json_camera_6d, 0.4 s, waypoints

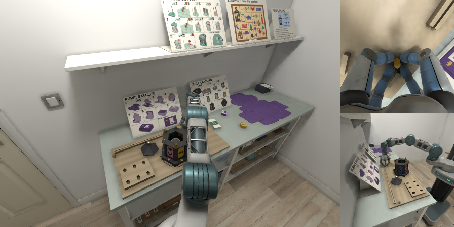R 135 101 1084, 0 76 66, -18 -65 74, 25, tips 0 -22 157, 22 0 157, 0 22 158, -22 0 157. Base. Camera 753, 0 -81 -58
{"arm": {"position": [0.135, 0.101, 1.084], "rotation": [-0.983, 0.116, -0.141, -0.182, -0.645, 0.742], "gripper": 0.025, "thumb": [0.000, -0.022, 0.157], "index": [0.022, 0.000, 0.157], "middle": [0.000, 0.022, 0.158], "ring": [-0.022, 0.000, 0.157]}, "base": [0.000, 0.000, 0.000]}

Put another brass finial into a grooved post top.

{"arm": {"position": [0.135, 0.101, 1.084], "rotation": [-0.983, 0.116, -0.140, -0.182, -0.646, 0.741], "gripper": 0.017, "thumb": [0.000, -0.018, 0.157], "index": [0.018, 0.000, 0.157], "middle": [0.000, 0.017, 0.157], "ring": [-0.018, 0.000, 0.157]}, "base": [0.000, 0.000, 0.000]}
